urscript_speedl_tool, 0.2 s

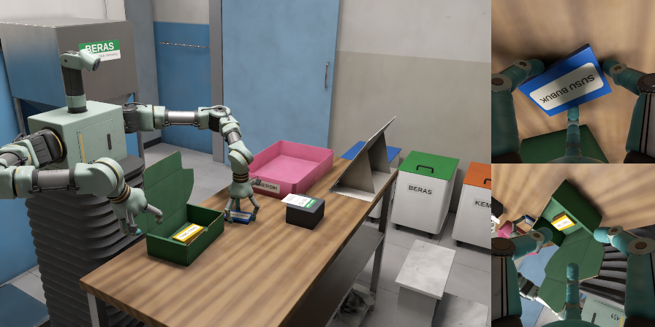R -279 611 1062, 26 81 53, -95 13 28, 60, tips 0 -38 146, 33 19 147, -33 18 146. L -15 799 1428, 0 100 0, 95 0 -31, 82, tips 0 49 147, 42 -25 147, -42 -24 147. Base. Camera 1664, 0 38 93, 100 -1 0

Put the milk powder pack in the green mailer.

speedl(in_tool([0.000, 0.000, 0.000, 0.00, 0.00, 0.00]), a=5) # right
rq_move(148) # right
set_thumb([0.000, 0.000, 0.000]) # right
set_index([0.000, 0.000, 0.000]) # right
set_middle([0.000, 0.000, 0.000]) # right
speedl(in_tool([0.000, 0.000, 0.000, 0.00, 0.00, 0.00]), a=5) # left
rq_move(116) # left
set_thumb([0.000, -0.014, 0.000]) # left
set_index([0.010, -0.005, -0.005]) # left
set_middle([-0.011, -0.007, -0.005]) # left
set_base([0.000, 0.000, 0.00])
